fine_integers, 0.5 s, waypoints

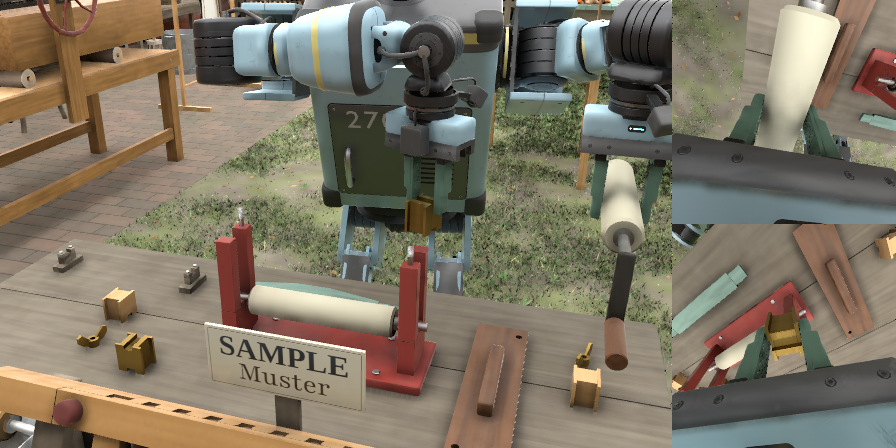R 466 78 242, -1 0 -100, 48 88 0, 33. L 529 314 270, -1 -1 -100, -13 -99 1, 44. Base. Camera 1338 129 581, -90 -18 -39, -19 98 -1
46594,7835,24163,-7826,-30326,-15,3322,52940,31367,26977,31234,-2009,-109,4357,0,0,0

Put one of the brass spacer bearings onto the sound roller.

51067,6790,23148,-2136,-31357,56,0,52865,31337,27278,31235,-2011,-127,3360,15,-10,2
